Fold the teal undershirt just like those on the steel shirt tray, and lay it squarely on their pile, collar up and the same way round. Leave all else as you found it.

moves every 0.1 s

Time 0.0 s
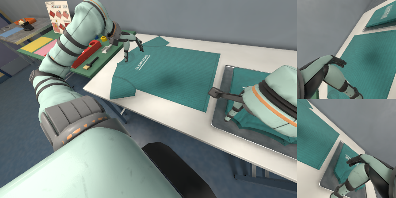C557 R554579286500600500571500570080t513490603i518589604m503590605e598518228 L471571358500600500428500430081t513510603i518411604m503411605e393559315 E546550

R500499498 L500498498
R504499496i500499500m500499500
R510498493
R517498489t500503501i500498501m500498500
R522498486t500509502i500495501m500497500
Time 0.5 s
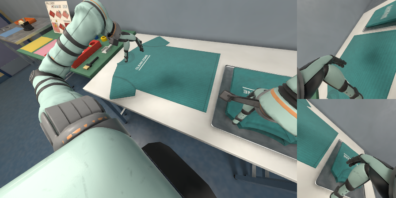C557 R560579283500600500571500570080t513491604i518587605m503588605e601518223 L471571358500600500428500430081t513510603i518411604m503411605e393559315 E546550

R528498483t500501500i500497501m500499500
R533499480t500507501i500493501m500496500
R534499479t500501500i500499500m500497500
R534498479t500504501i500498500m500499500
R535498479t500511501i500494500m500497500
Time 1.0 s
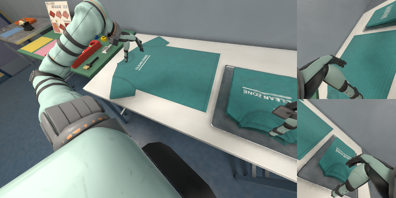C557 R578578272500600500571500570072t513498605i518581606m503585605e609520202 L471571358500600500428500430081t513510603i518411604m503411605e393559316 E546550

R535498479t500501500i500501500m500499500
R535498479t500508500i500496500m500496500
R535498479t500496499i500500499
R535498479t500499499i500498499m500495500
R535498479t500501500i500499500m500498500
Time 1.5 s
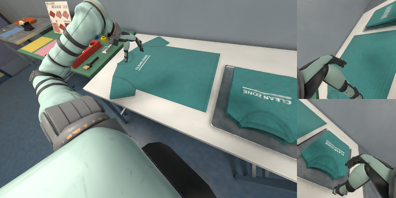C557 R598578261500600500571500570064t513502605i518578605m503579605e610523178 L471571358500600500428500430081t513510603i518411604m503411605e393559316 E546550

R535498480t501513500i500492501m500495500
R535498480t500502500i500497500
R534498479t500500499i500498499m500495500
R534498479t500503500i500497500
R532498481t500500499i500498500
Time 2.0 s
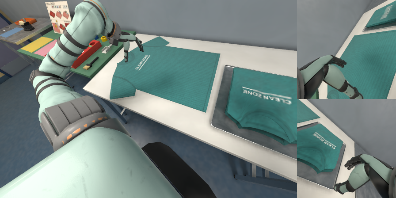C557 R617578251500600500571500570051t513508605i518571605m504573605e606524161 L471571358500600500428500430081t513510603i518411604m503411605e393559316 E546550

R529498483t500505500i500495500m500498500
R523498486t500510499i500492499m500495499
R517499489t500501500i500499500m500499500
R510499493t500496500i500503500m500499500
R503498497
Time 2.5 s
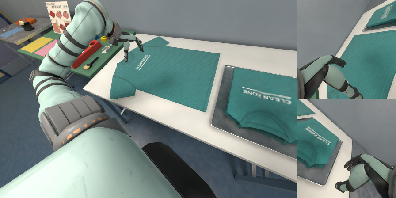C557 R628578245500600500571500570047t513510605i518569605m504571605e603525155 L471571358500600500428500430081t513510603i518411604m503411605e393559316 E546550

hold
Ri500501500
hold
hold
hold
R499498499
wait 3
E491499
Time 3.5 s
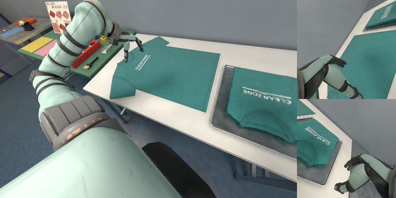C557 R627577245500600500571500570049t513508605i518570605m504571605e603525155 L471571358500600500429500430081t513510603i518411604m503411605e393559316 E546550

E467495
E435491
E402486
E378483
R500498498 E366482
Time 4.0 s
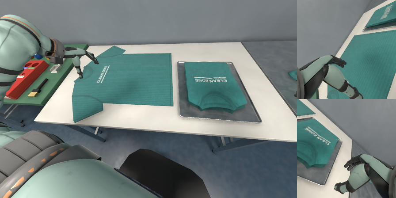C557 R608578299500600500534500594049t513508605i518570605m504571605e625525207 L418571333500600500466500406081t513510603i518411604m503411605e366559261 E520546

E369482
E386484
E415488
E450493
hold
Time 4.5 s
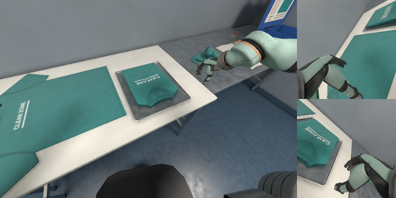C553 R561579342500600500484500599049t513508605i518570605m504571605e621526270 L378572281500600500515500401081t513510603i518411604m503411605e367560193 E491542

hold
hold
hold
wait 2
B500501501
B501508505
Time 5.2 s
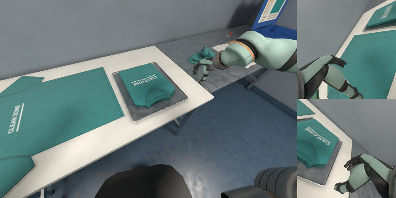C553 R559579343500600500483500599049t513508605i518570605m504571605e620526272 L377572279500600500517500401081t513510603i518411604m503411605e367560191 E490542

B502519513
B504531521
B505542528
B505551534
B505556539
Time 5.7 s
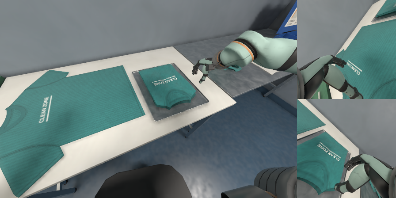C553 R559579343500600500483500599049t513508605i518570605m504571605e624526270 L377573279500600500517500401081t513510603i518411604m503411605e371561192 E490542

B506560542
B506562542
B506560540
B505555538
L501498499 B505548533
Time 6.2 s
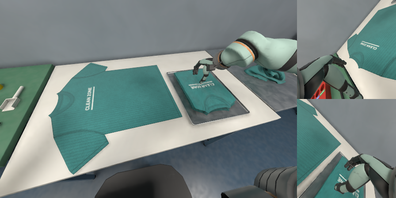C553 R560579343501600500483500599049t513508605i518570605m504571605e625526270 L378573279501600500517500401081t513510603i518411604m503411605e372560192 E490542

B504539526
B503528519
B502515511
hold
hold
